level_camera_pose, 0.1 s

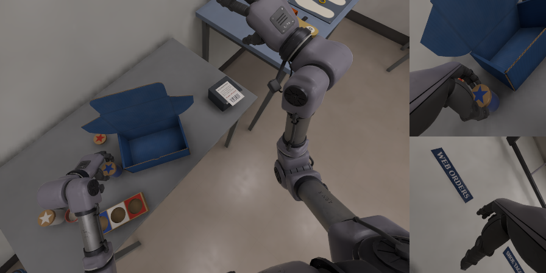R 73 286 404, -46 48 75, -56 -81 18, 96, tips 15 -12 123, 26 105 124, 5 106 125, -16 106 122, -40 102 103. L -380 691 134, 0 100 0, 5 0 -100, 54, tips 15 -12 124, 24 -81 126, 5 -81 125, -12 -43 56, -28 -40 51. Base. Camera 758, 0 93 36, 100 0 0
R518571351454548575444419518096t500500500i500500500m500500500r500500500l500500500 L405673283500600500505500400054t500500500i500500500m500500500r500500500l500500500 B500500500

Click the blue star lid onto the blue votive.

L405673283500600500505500400064t500506500i501494500m500494500r500501503l500501502
